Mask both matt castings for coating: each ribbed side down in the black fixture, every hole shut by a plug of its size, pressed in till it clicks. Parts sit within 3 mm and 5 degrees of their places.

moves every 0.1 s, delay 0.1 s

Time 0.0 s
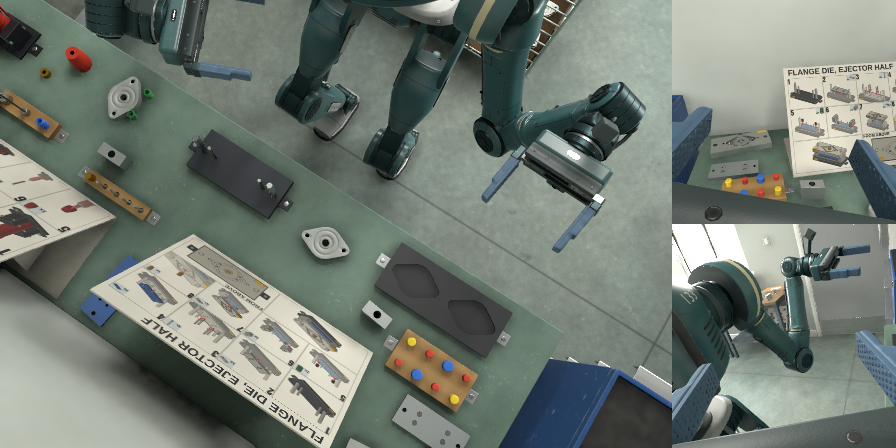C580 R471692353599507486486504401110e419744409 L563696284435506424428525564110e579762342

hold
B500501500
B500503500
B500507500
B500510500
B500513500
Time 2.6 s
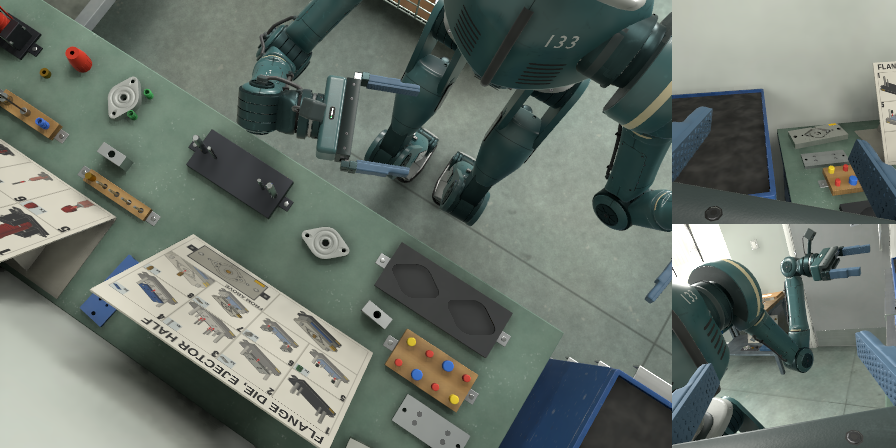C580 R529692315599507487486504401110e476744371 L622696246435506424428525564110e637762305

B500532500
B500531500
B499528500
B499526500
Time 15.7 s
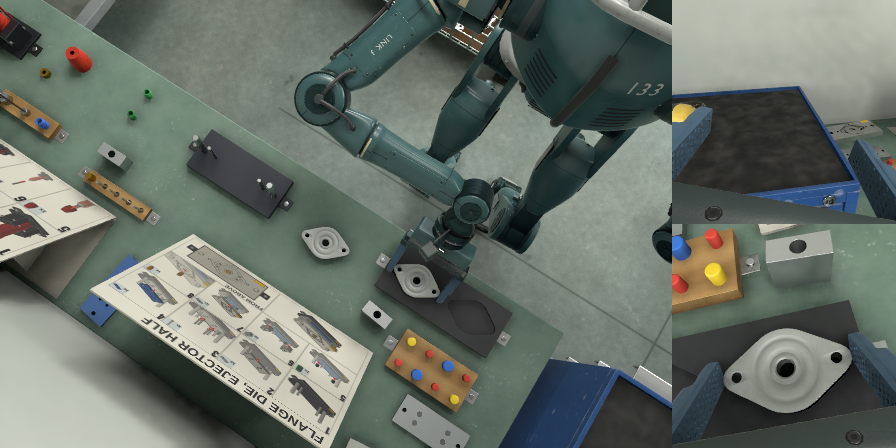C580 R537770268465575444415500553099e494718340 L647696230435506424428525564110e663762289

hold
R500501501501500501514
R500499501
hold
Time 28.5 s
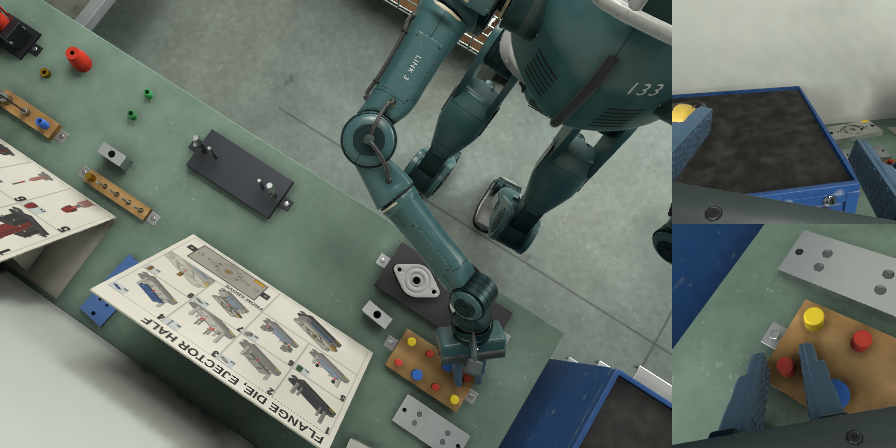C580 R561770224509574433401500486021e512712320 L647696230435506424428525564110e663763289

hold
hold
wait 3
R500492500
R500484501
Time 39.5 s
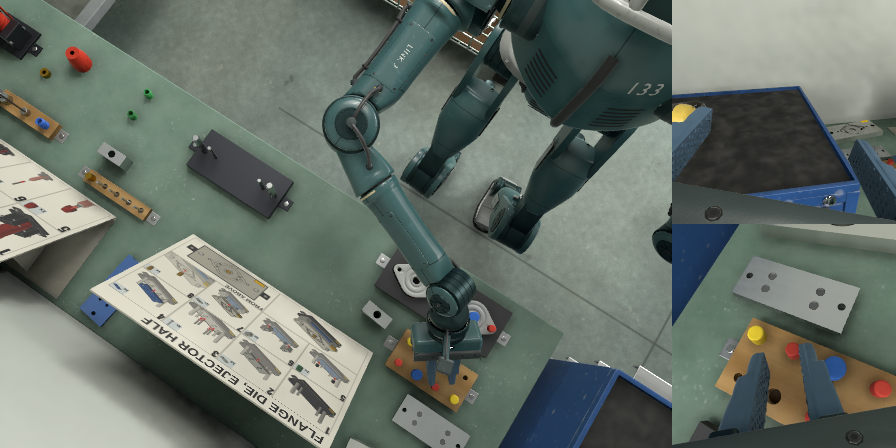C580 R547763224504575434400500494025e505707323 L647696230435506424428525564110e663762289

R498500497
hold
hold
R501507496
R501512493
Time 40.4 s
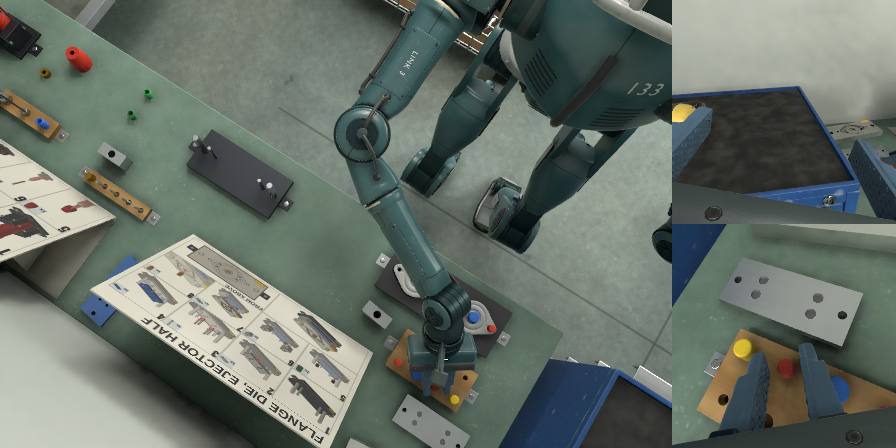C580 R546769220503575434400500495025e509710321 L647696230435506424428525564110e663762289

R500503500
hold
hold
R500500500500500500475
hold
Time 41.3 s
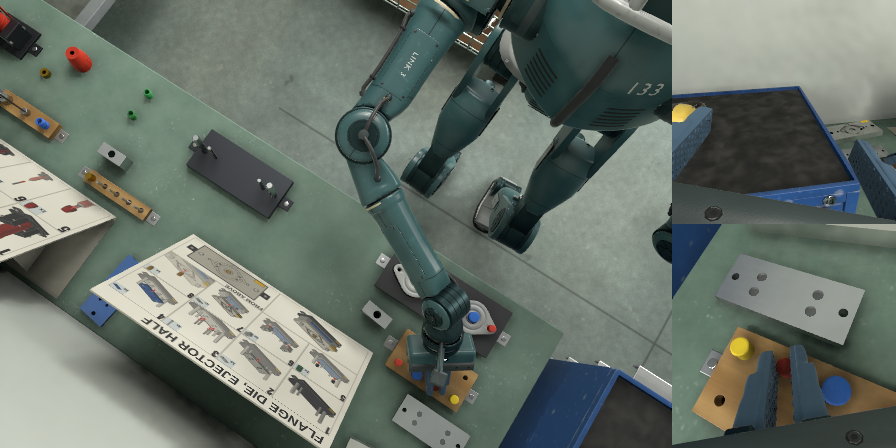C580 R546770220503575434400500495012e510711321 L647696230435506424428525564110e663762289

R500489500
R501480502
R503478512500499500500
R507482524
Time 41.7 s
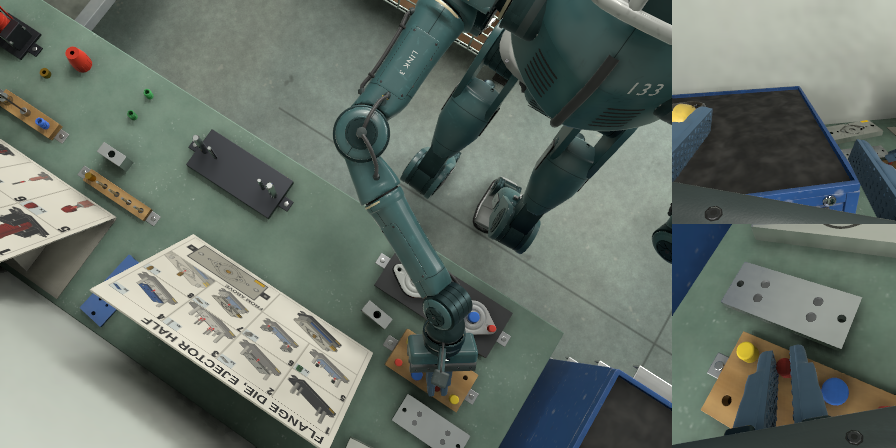C580 R546765220503575434400500495012e509709321 L647696230435506424428525564110e663762289

R511491541500498500500
R516500555500497500500e473498525
R517504559500496500500
R517504556501497500500
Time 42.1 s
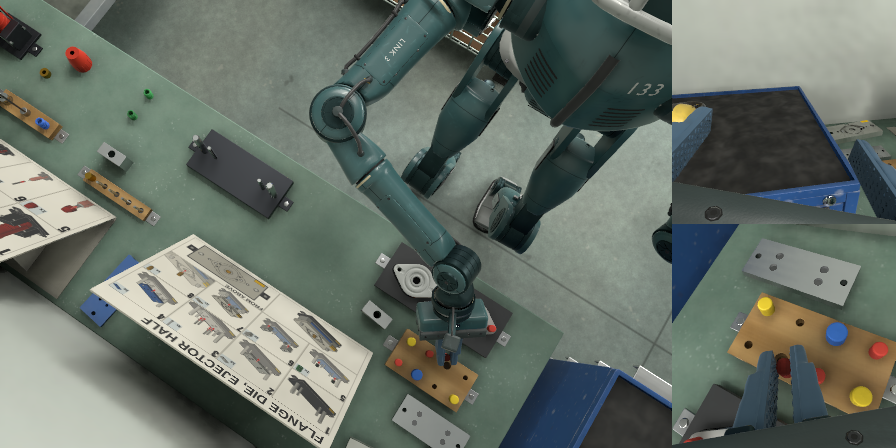C580 R550761237505574433400500492012e499706329 L647696230435506424428525564110e663763289

R514504545501498500500
R509503530501498500500
R504502515
hold
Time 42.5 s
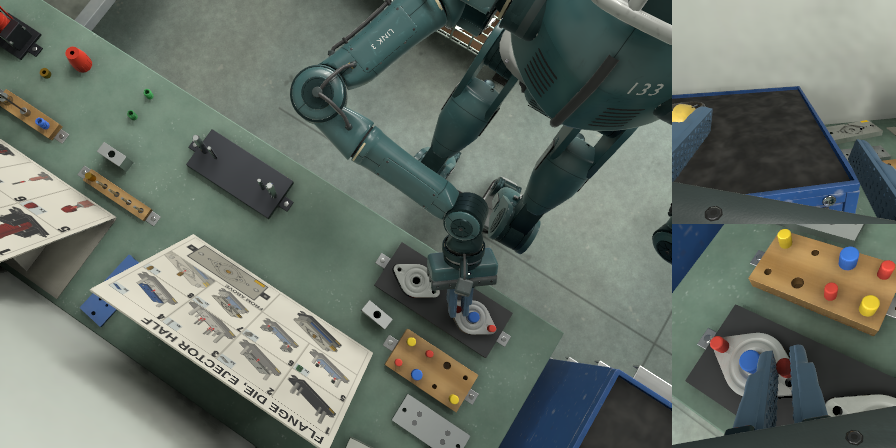C580 R556761256508574433401500489012e492709337 L647696230435506424428525564110e663763289

hold
hold
R500505499
R500510499
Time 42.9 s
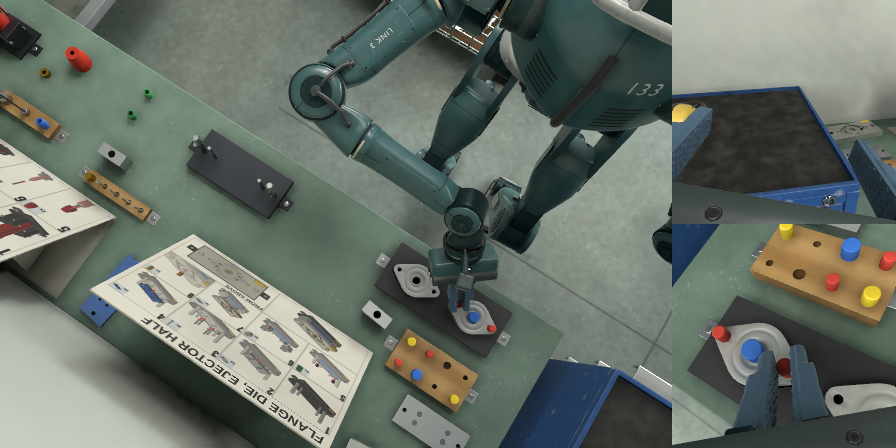C580 R556762257508575434401500488012e492709338 L647696230435506424428525564110e663763289

R500511499
R499508499
R499508500e501502500
R500507500e501500499
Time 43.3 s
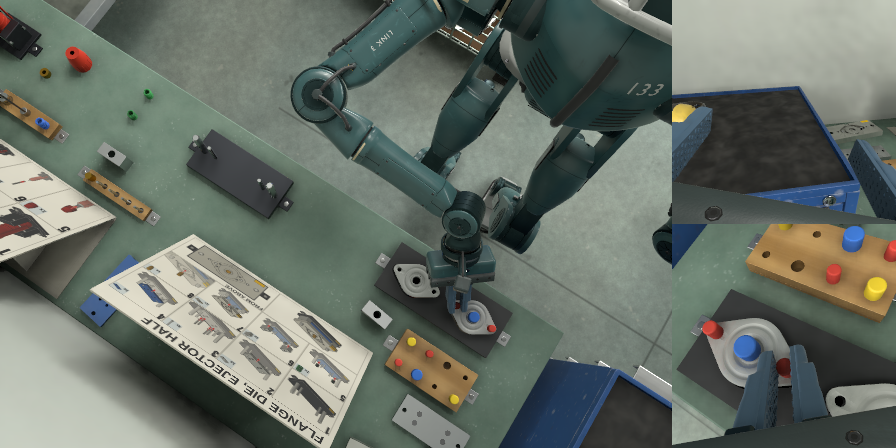C580 R556766256508575434401500488012e493711338 L647696230435506424428525564110e663763289

R500507500
R500507500
hold
R499507500
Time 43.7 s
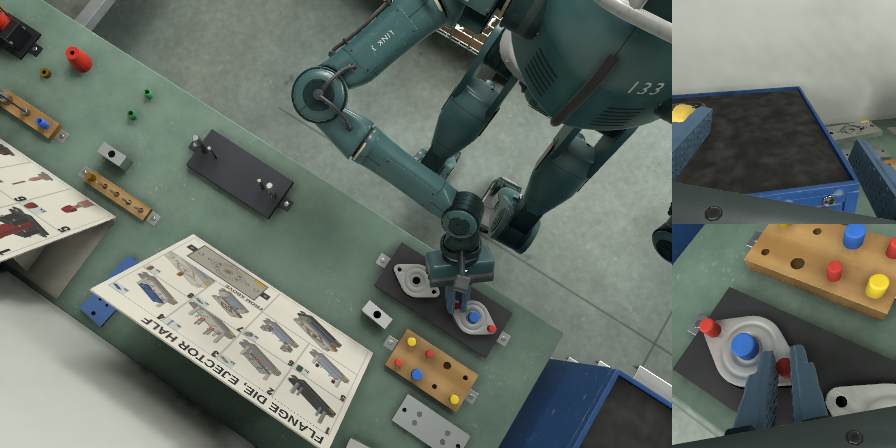C580 R556767256508574433401500488012e493712338 L647696230435506424428525564110e663762289

hold
hold
R500504500501500500514
R500501500
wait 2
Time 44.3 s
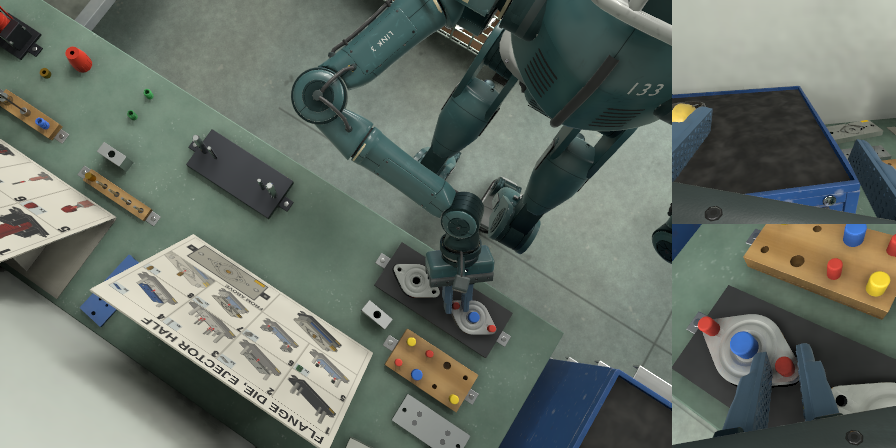C580 R556768257508574434401500488021e493712338 L647696230435506424428525564110e663763289

hold
R500498500
R500491500
R499485498500501500500
R491486486501504500500
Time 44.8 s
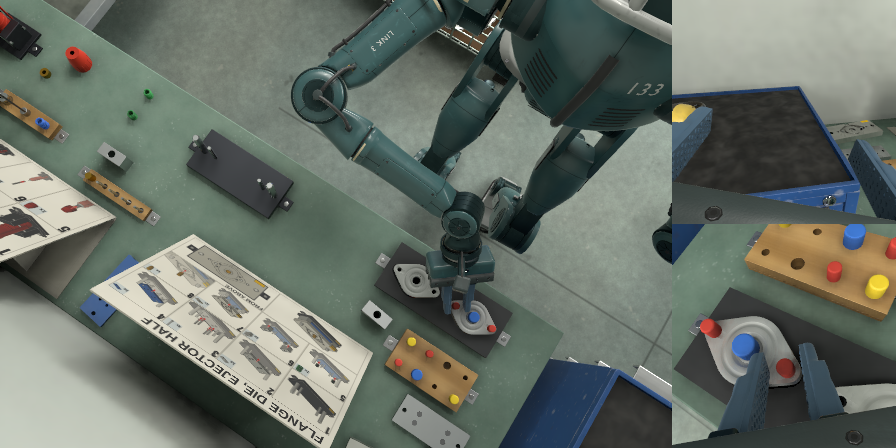C580 R556767256508574434401500488026e493711338 L647696230435506424428525564110e663762289

R481491472501507500500
R476497464501509500500e509493486
R476502464501510500500e511495485
R481502471501508500500
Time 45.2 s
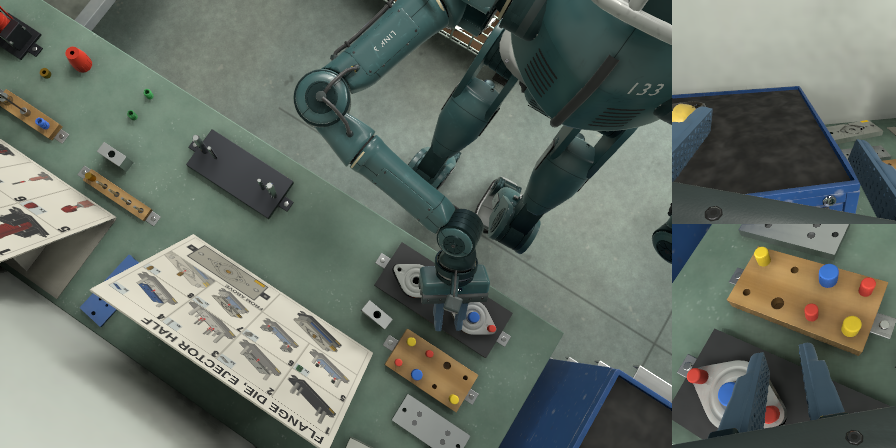C580 R551762248503575434400500495026e495708334 L647696230435506424428525564110e663763289

R487502481501505500500
R493501491
R498500497
hold
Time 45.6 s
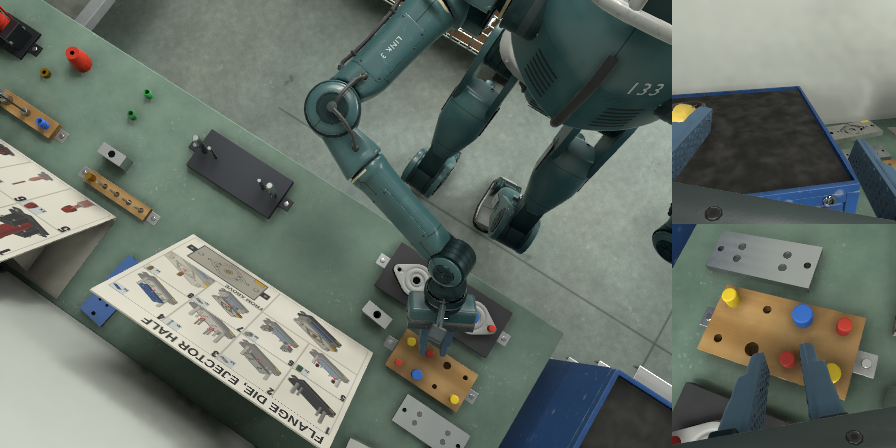C580 R543763237497576436400500505026e498707330 L647696230435506424428525564110e663762289

hold
R500506496
R499512493500501500500
R500514493
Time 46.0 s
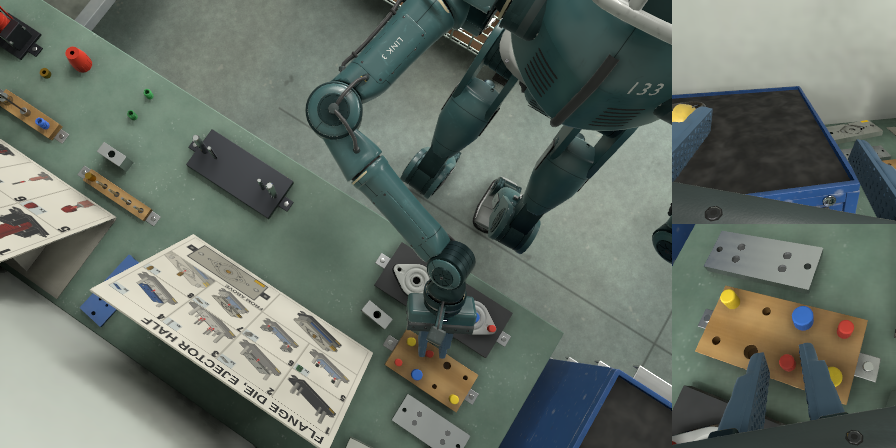C580 R543765236496576436400500506026e499708330 L647696230435506424428525564110e663762289

R500512496
R500509498
R500506499
hold
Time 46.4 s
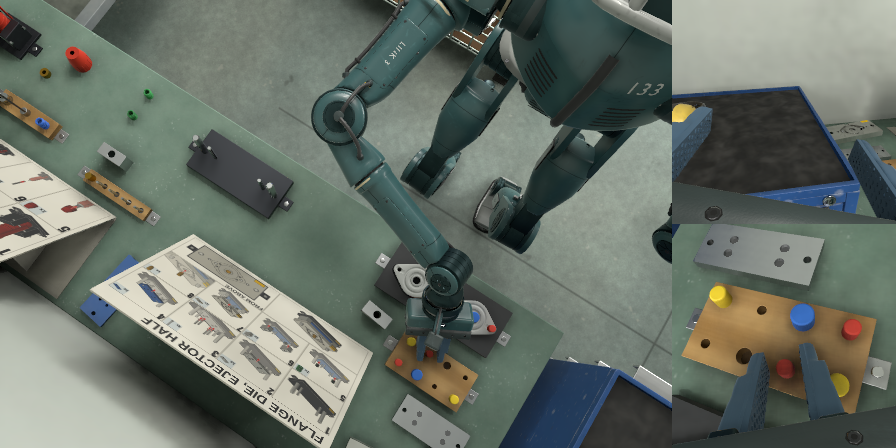C580 R543769234496576436400500506026e501711328 L647696230435506424428525564110e663762289

hold
R500500500500500500474
hold
hold
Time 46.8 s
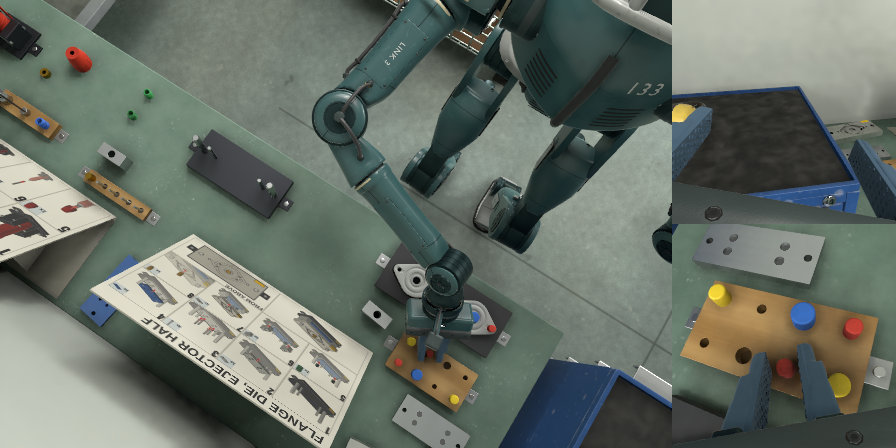C580 R543770234496576436400500506018e501711328 L647696230435506424428525564110e663762289

hold
hold
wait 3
R500492500
R500483501
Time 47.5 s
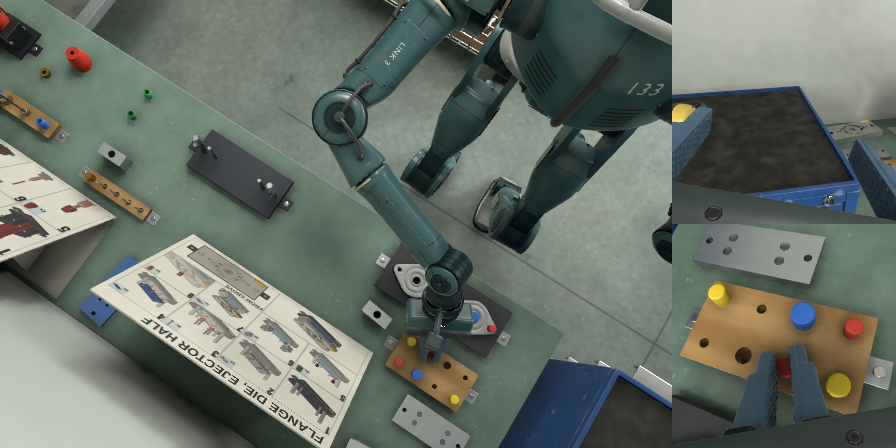C580 R543770234496576436400500506012e501711328 L647696230435506424428525564110e663762289

R501478507500499500500
R501479515
R503488529500497500500e483491516
R505498543500496500500e479496524
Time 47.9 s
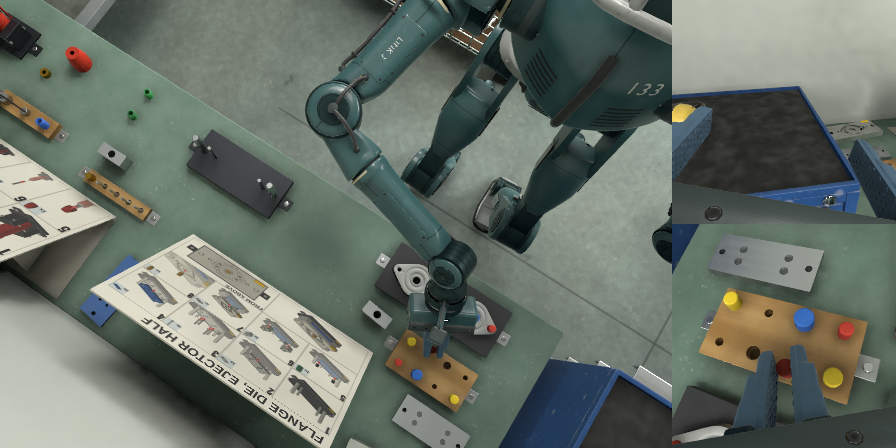C580 R544761237497576435400500505012e498707330 L647696230435506424428525564110e663762289

R505503549500496500500e479501528
R505504546501496500500e482503527
R504504536501496500500e487502521
R503503524e492501514
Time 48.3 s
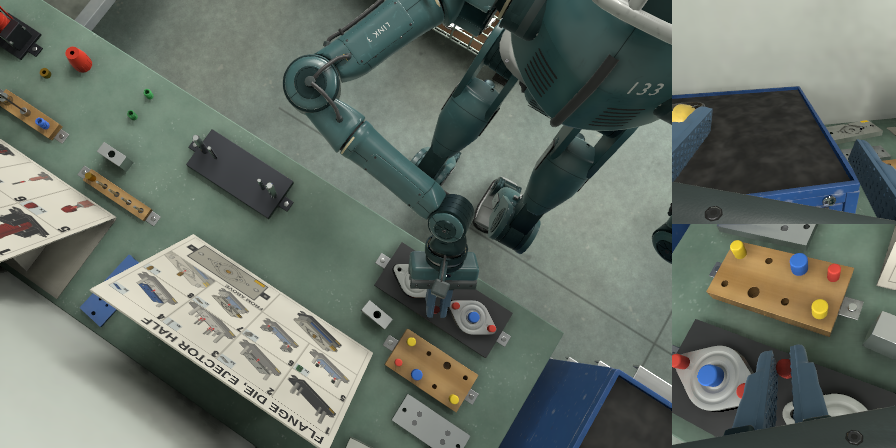C580 R546761257500576435400500499012e489707341 L647696230435506424428525564110e663762289

R501501511
hold
hold
hold
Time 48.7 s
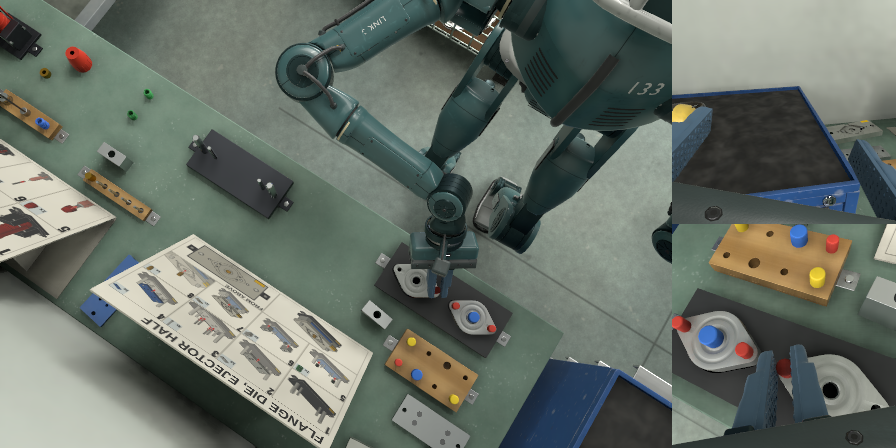C580 R546762263502576435400500497012e487707345 L647696230435506424428525564110e663762289

R501505500
R501510500
R500511500
R500509500
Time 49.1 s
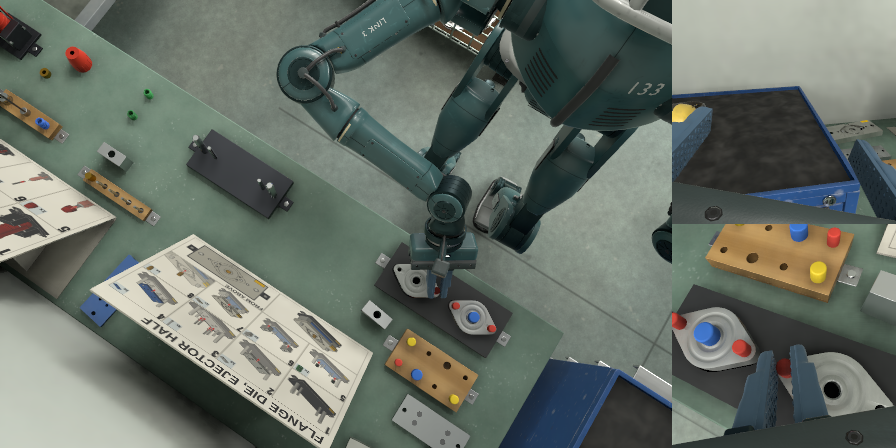C580 R546764263502576435400500497012e487708345 L647696230435506424428525564110e663762289

R500508500
R500507500
R500507500
R500506500
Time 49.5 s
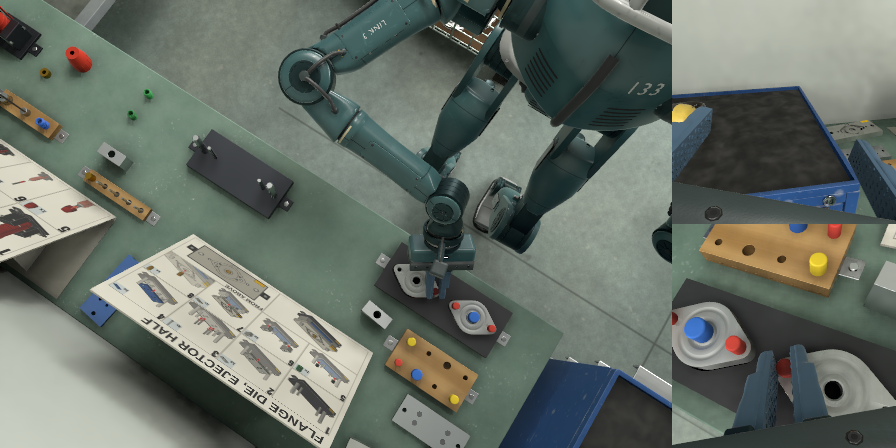C580 R546767263502576435400500497012e488711345 L647696230435506424428525564110e663762289

R500506500
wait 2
R500503500501499500515
R500501500501499500513
hold
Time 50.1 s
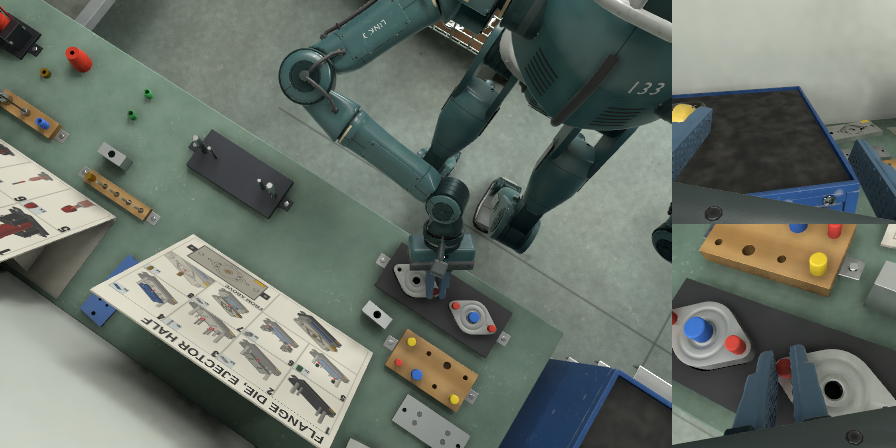C580 R546767263502576435400500497012e488711345 L647696230435506424428525564110e663762289

R500499500
hold
R500498500
R500491500
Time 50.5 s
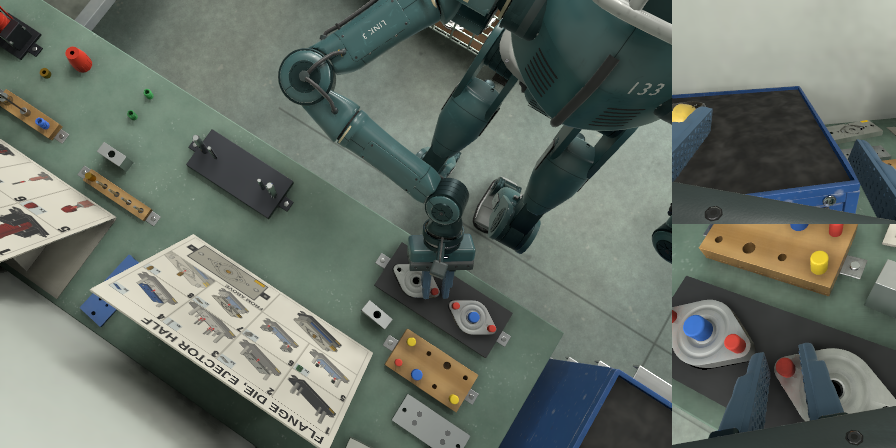C580 R546767263502576435400500496025e488711345 L647696230435506424428525564110e663762289

R499484497500500500507
R496485483500501500500e502489491
R492490466e508489482
R488496453500502500500e513493477
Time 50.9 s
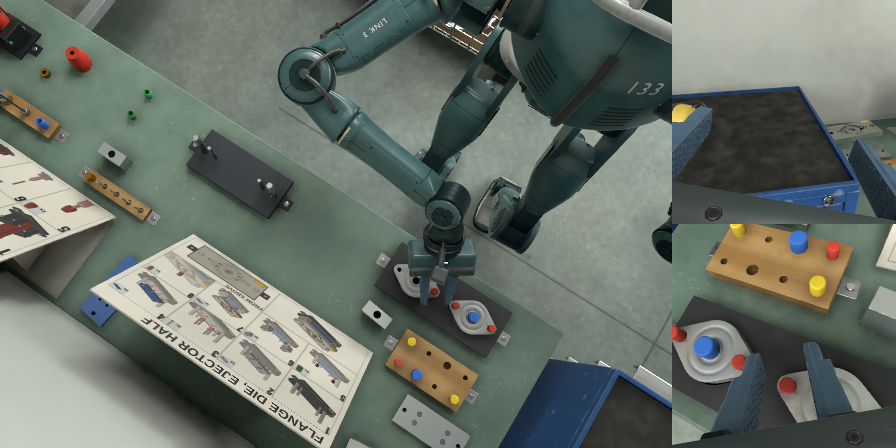C580 R545762258502576435400500497032e488708344 L647696230435506424428525564110e663762289

R486500446499502500500e517495474
R487502449
R488502454499501500500
R490501465
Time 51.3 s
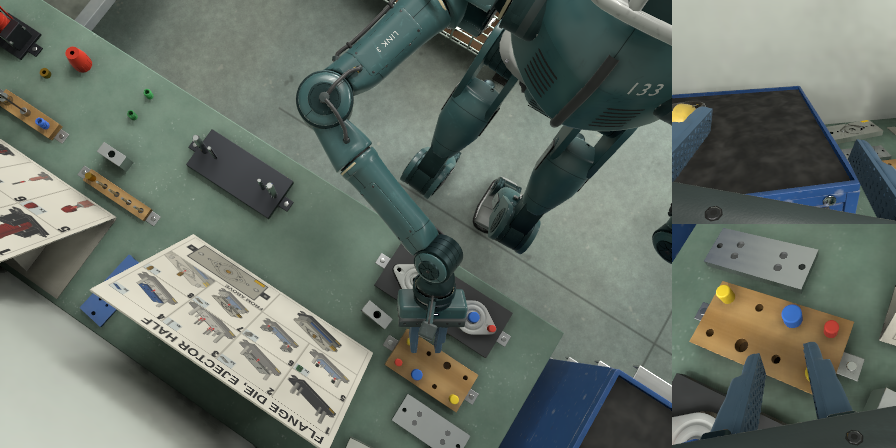C580 R540762239500576435400500499032e495705333 L647696230435506424428525564110e663762289

R493501477499501500500
R497500489
R499500497
hold
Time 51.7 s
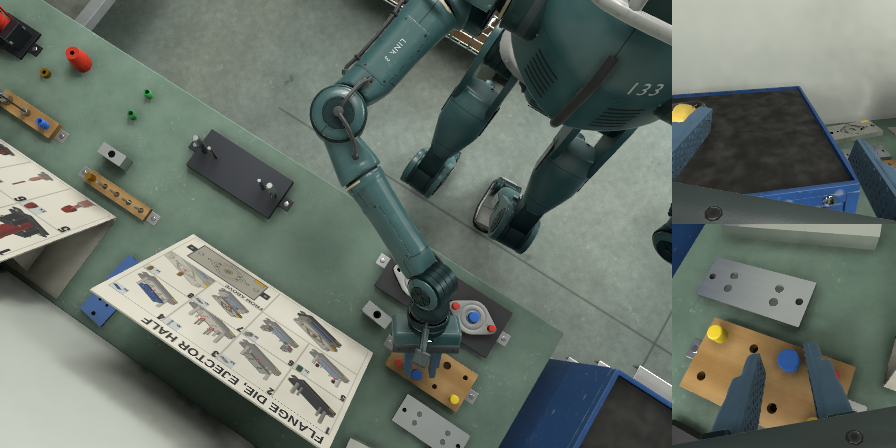C580 R537763228500576435400500500032e500706327 L647696230435506424428525564110e663762289

hold
R500507496
R500513493
R500515493
R500513496
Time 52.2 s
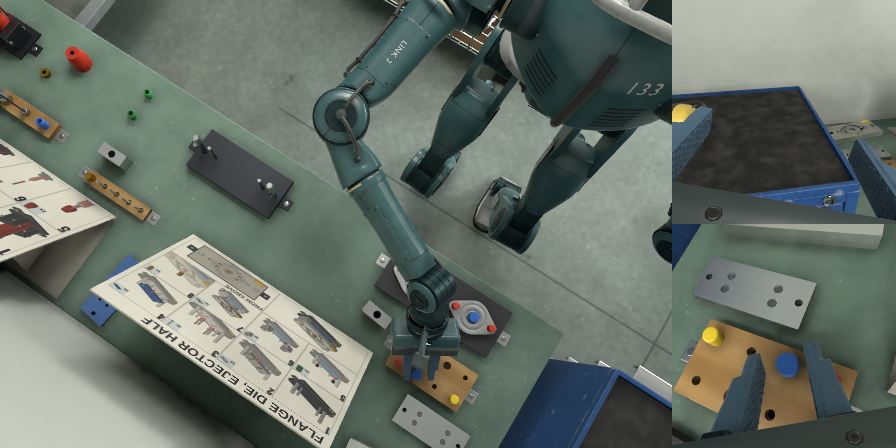C580 R537765226500576435400500500032e502708326 L647696230435506424428525564110e663762289

R500509499
R500506500
hold
hold
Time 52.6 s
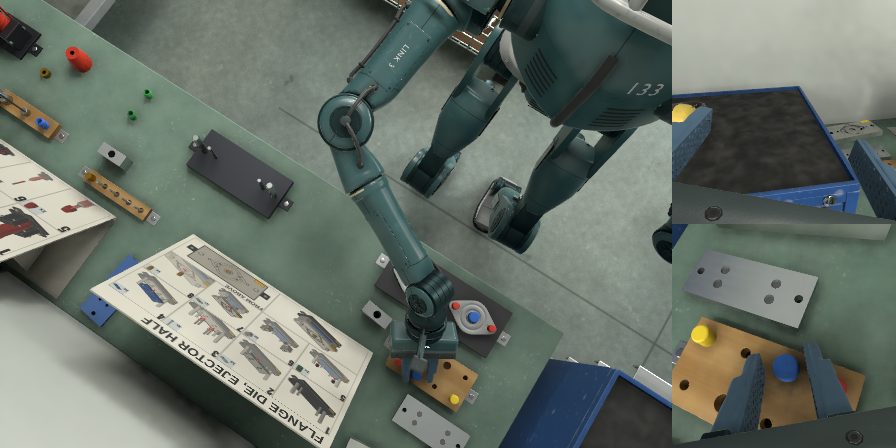C580 R537770225500576434400500500032e503710326 L647696230435506424428525564110e663762289

R500500500501500500468
hold
hold
hold
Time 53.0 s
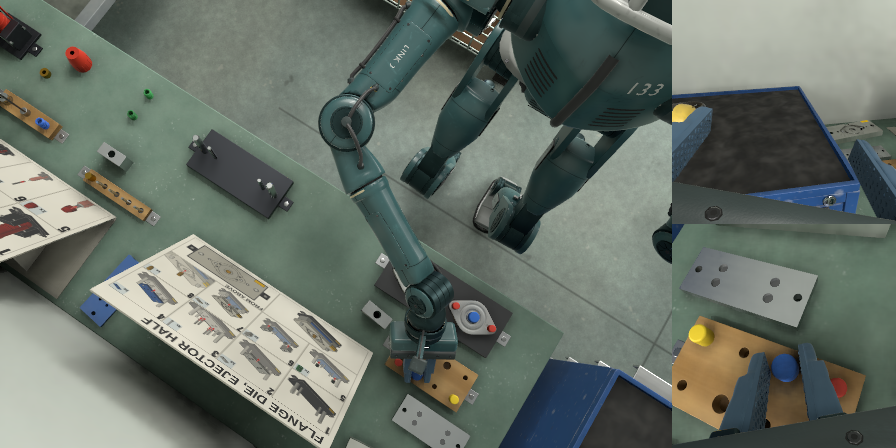C580 R537770225500576435400500500024e503710326 L647696230435506424428525564110e663762289

hold
hold
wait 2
R500491500
R500482501
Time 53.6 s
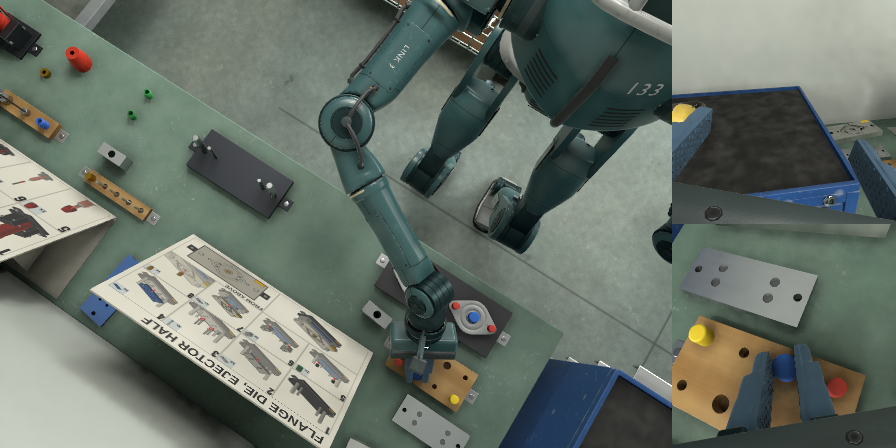C580 R537770225500576435400500500018e503710326 L647696230435506424428525564110e663762289

R501478507
R501480516
R500488532500501500500e479492520
R501497547e475495527
